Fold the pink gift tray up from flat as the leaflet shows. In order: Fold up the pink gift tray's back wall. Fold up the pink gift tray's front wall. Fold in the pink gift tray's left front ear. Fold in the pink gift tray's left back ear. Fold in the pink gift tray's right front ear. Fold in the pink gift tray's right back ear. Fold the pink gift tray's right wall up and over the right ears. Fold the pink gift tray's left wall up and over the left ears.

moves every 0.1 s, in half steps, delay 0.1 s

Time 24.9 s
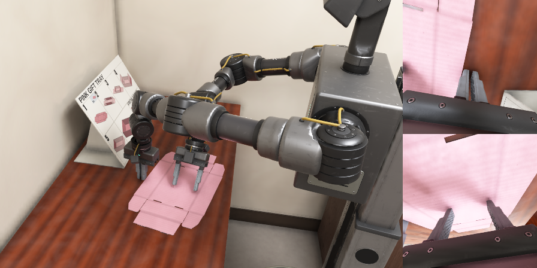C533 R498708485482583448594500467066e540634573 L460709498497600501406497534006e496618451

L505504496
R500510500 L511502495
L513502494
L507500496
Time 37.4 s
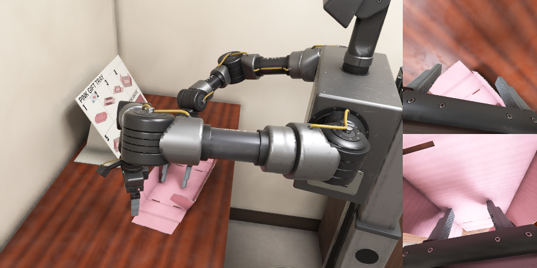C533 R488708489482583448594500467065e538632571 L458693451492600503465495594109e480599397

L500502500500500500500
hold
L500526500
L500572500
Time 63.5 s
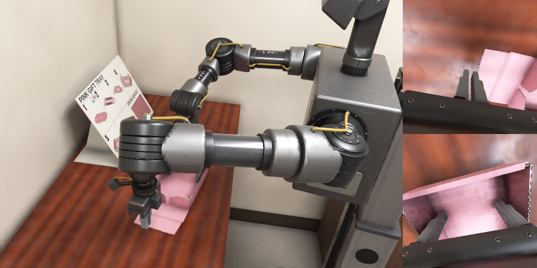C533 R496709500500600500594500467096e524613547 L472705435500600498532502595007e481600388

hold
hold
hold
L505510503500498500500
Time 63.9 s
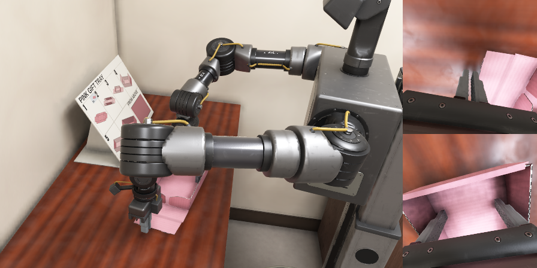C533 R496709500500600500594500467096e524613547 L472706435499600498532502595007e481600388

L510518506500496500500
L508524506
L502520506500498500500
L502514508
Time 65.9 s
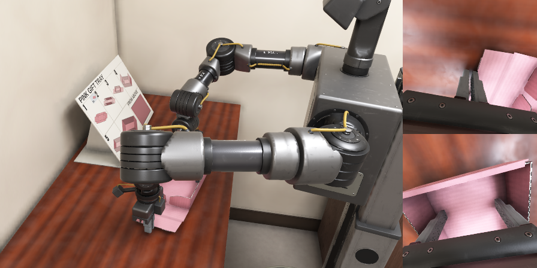C533 R497709500500600500594500467096e524613547 L474707438502600504530495595006e481603384

L502472516521500494500
L504474522519500495500
L505478526515500496500
L509484531512500497500
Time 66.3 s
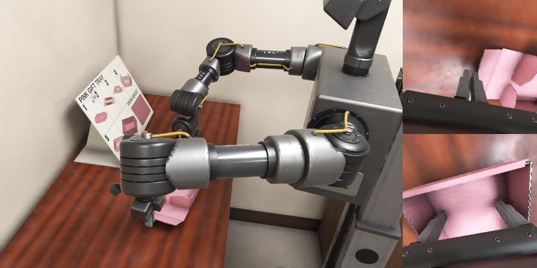C533 R497709500500600500594500467096e524613547 L475702441506598517529482594006e483601378

L509490533506500498506
L509480533
L507466531500500500520
L507458531494500502500
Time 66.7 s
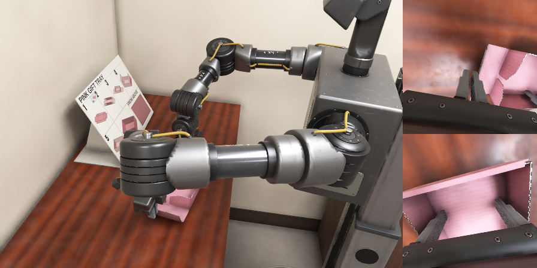C533 R497709500500600500594500467096e524613547 L476698446506598520529479593018e482600380

L510460537488500503511
L513466546483500505500
L515474552479500508516
L514486550477500508500
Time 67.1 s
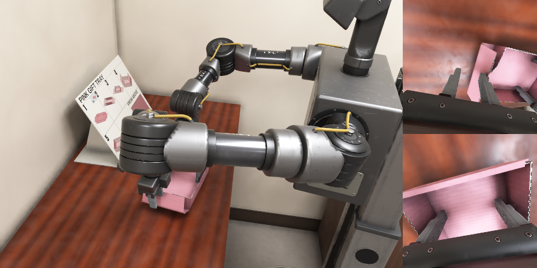C533 R497709500500600500594500467096e524613547 L479690454504599512530488595043e481593394

L513498546479500508500
L513516546487500504500e505498584
R502504501500500500508 L514532548
R506466500 L510538535
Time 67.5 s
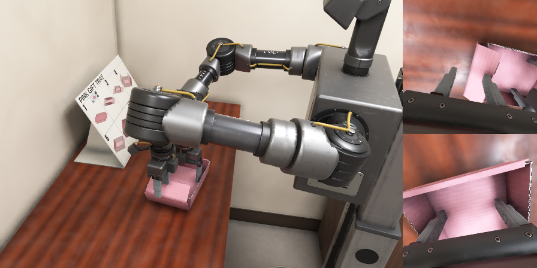C533 R497709500500600500594500467096e524613547 L482691463500600500530500595052e482593411

R511424495500498500514e501438510 L504538520500500500492
R524402481498498501500e502406508 L502532506
R544414465496498501500e504418499 L502528501500500500485
R565448444490498503500 L502528501
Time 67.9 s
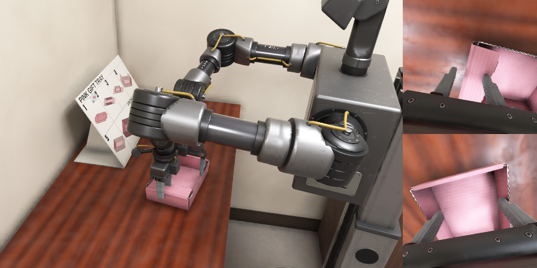C533 R500695498500600499595500468110e525599549 L483698467500600500530500595040e482598415

R577478428487498504500 L503534503500500500495
R580498417485498504500 L502542506
R569500408487496504500 L501540504500500500495
R535502397487498504500 L500528500
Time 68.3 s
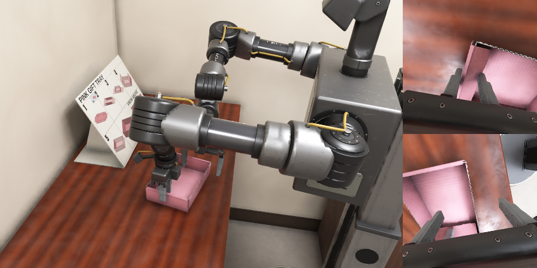C533 R515691484496599490595501469110e524600545 L483704468500600500530500595028e482603416

R499506388487498504500e484518430 L501514498500500500489
R477516388488500501500e486522421 L499504496
R472524400490500503500 L496502495500500500492
R482522436494500502500 L496500493
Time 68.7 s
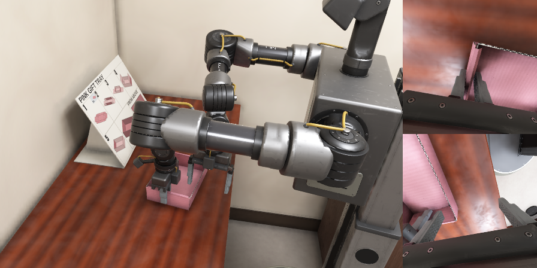C533 R515692463495598482595500470110e521604530 L483706468500600500530500595011e482604416

R490510474 L498500492500500500497
R498500499
hold
L501500502500500500503
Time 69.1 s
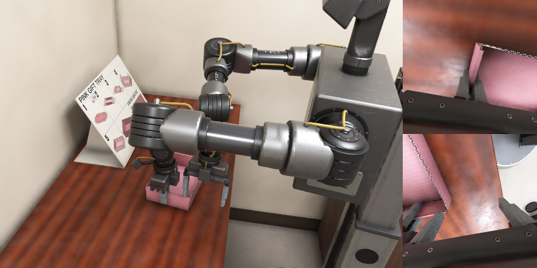C533 R514694457494598481595500470110e521606527 L483707467500600500530500595006e481604415

L500500500500500500497
hold
L499498498
L500498500500500500509
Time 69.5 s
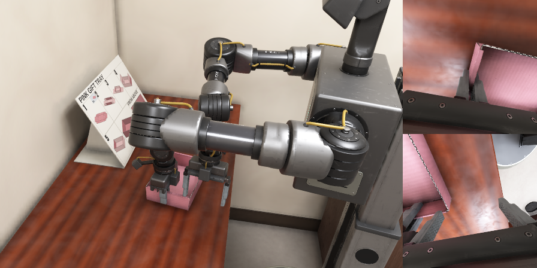C533 R513694457494598481595500470110e521606528 L482707466500600500530500595006e481604415

hold
hold
hold
hold
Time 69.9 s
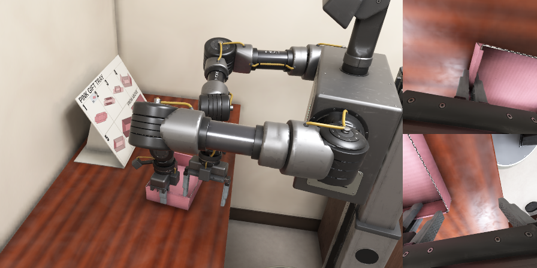C533 R513694457494598481595500470110e521606528 L482706466500600500530500595006e481604415

hold
R500508500498500501500
R500516500 L502502499
R500520500 L500506500
R500518500 L502508499
R502518499 L502508499
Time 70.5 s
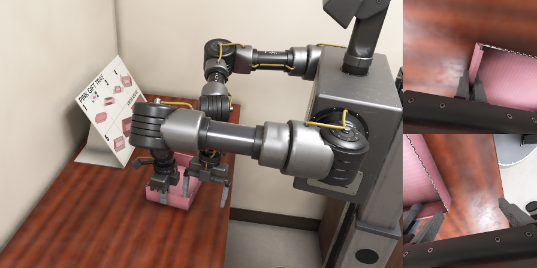C533 R513696457492598480595501470109e521608528 L482707467500600500530500595007e481604415

L500510500
R502514499 L500508500
hold
hold
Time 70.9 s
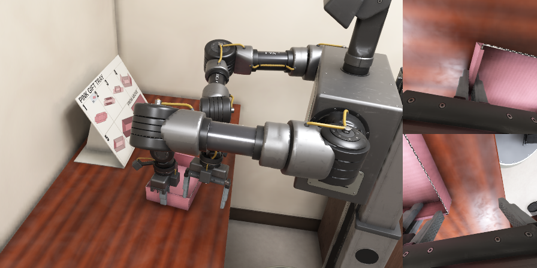C533 R513697457491598480595503469110e521608528 L483707466500600500530500595007e481605415

L500504500500500500514
R502510499 L500502500500500500507
R502504499 L500498500500500500534
R502492499 L498492499
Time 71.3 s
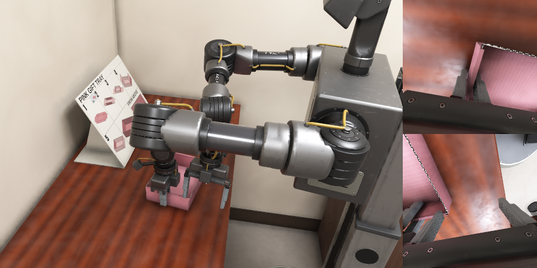C533 R513696457491598480595502470110e521608528 L483708466500600500530500595014e481605415

R502480499 L498486499
R502480499 L500490500
R502488499
hold
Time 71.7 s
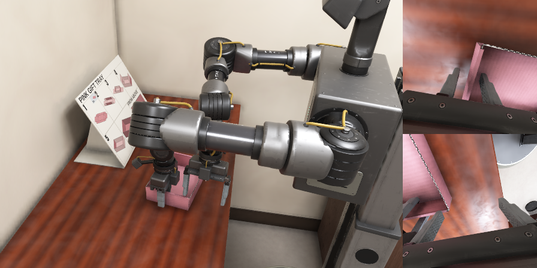C533 R514693457493598480595500470110e521606528 L483706466500600500530500595041e481603415

hold
hold
hold
hold
R506474521502500499500 L502470499500500500513
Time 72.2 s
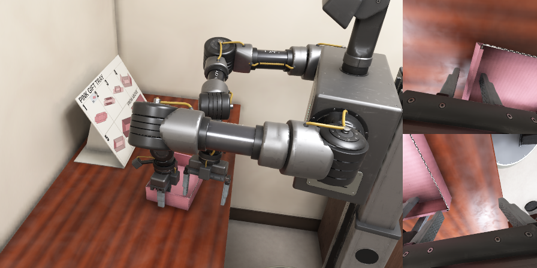C533 R514693457494598480595500470110e521606528 L482706466500600500530500595041e481603415

R513450546504500499500 L500442500500500500527
R520444571506500498500e510448556 L499424498
R526460586510500497500e513454559 L502426491499500498529
R526470592510500497500e516460564 L498428480
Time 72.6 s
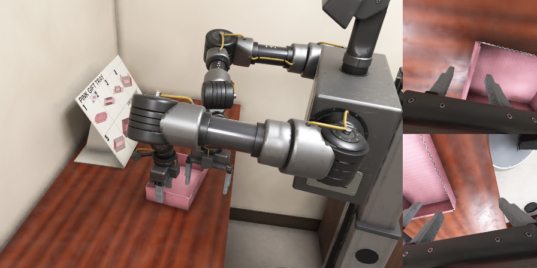C533 R516685467494598483595500470110e522597538 L483695466500600500530500595075e482594412

R524474593509500495500 L495434468500500500519
R525474595511500495500 L496442455
R526474590511500495500 L497448451500500500513e507458450
R524478578510500497500e524456549 L497456453e508464456
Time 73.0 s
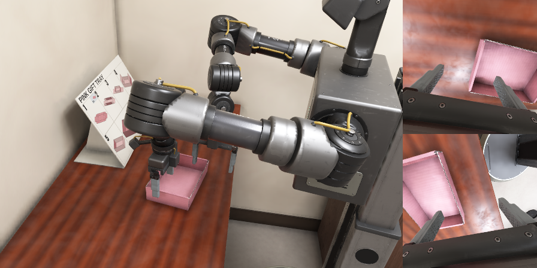C533 R521680486497599489595500470110e526591552 L482682459500600501530499595107e483585402

R519482561508500498500e524450533 L498466463e506472463
R510490535e515462517 L498482478
hold
R501500502
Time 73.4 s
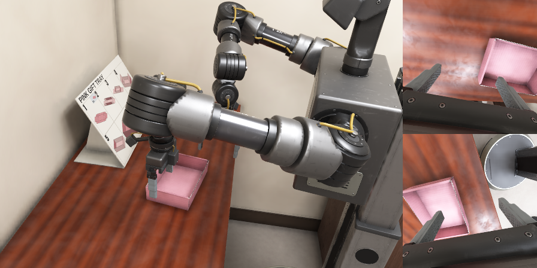C533 R524677496498600494595500470110e530584556 L481676453500600501530499595110e484581397

L501500502
hold
hold
hold
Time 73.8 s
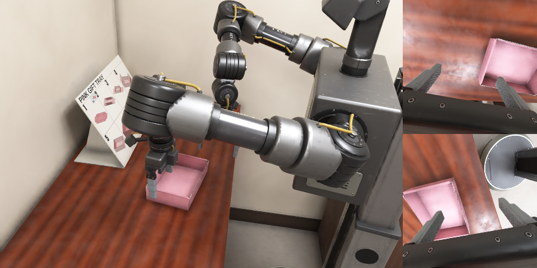C533 R524676496498600494595500470110e530584556 L482676453500600501530499595110e484581397

hold
hold
hold
R500500500
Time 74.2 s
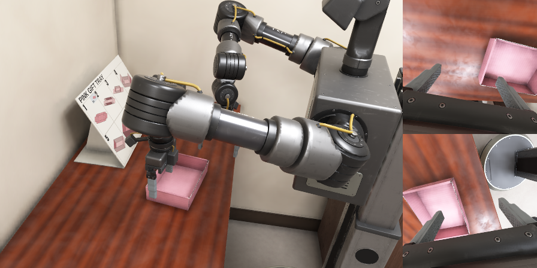C533 R524677496498600494595500470110e530584556 L481676453500600501530499595110e484581397

hold
hold
hold
hold
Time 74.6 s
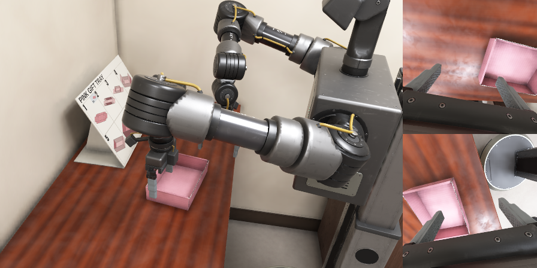C533 R524677496498600494595500470110e530584556 L481676453500600501530499595110e484581397

hold
hold
hold
hold
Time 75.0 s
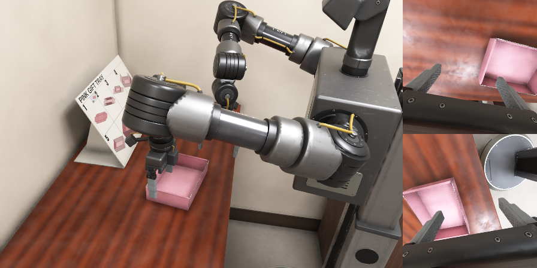C533 R524677496498600494595500470110e530584556 L481676453500600501530499595110e484581397

done
